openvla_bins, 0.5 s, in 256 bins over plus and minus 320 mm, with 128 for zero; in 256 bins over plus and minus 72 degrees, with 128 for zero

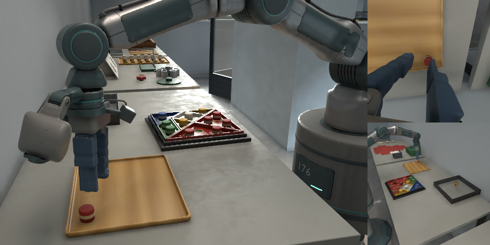R -172 112 633, -1 97 26, -15 25 -96, 35. Base. Camera 394, 0 -94 -33

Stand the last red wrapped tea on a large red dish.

124 137 123 128 131 129 99 128 128 128
